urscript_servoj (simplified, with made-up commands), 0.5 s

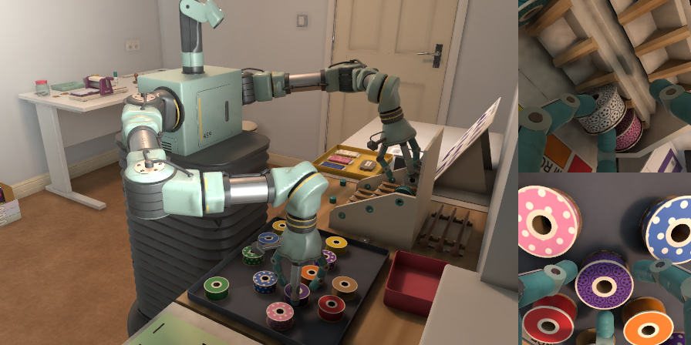R joints 81 45 -84 89 119 -110 -32, 542 -279 35, 0 0 -100, -37 93 0, 56, tips 0 -36 146, 31 18 147, -31 18 146. L joints 98 33 -92 91 108 -104 93, 625 196 160, 37 11 -92, -93 -1 -37, 46, tips 0 53 147, 17 -8 148, -19 -9 149. Torso joints 232. Base. Camera 862 -910 594, -51 77 -39, 83 55 1
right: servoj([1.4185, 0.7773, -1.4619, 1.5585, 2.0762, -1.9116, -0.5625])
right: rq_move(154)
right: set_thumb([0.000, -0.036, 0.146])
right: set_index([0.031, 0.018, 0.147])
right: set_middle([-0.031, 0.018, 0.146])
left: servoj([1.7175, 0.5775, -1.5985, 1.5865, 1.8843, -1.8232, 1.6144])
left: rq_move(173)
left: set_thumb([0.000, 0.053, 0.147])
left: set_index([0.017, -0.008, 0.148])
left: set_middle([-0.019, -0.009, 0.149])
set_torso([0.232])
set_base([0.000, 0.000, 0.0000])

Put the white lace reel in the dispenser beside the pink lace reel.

right: servoj([1.4019, 0.7760, -1.4588, 1.5554, 2.0570, -1.8977, -0.5713])
right: set_index([0.032, 0.018, 0.147])
left: servoj([1.7113, 0.5746, -1.6031, 1.5852, 1.8768, -1.8190, 1.6240])
left: rq_move(200)
left: set_index([0.010, -0.007, 0.145])
left: set_middle([-0.014, -0.008, 0.147])
set_base([0.000, 0.000, 0.0002])
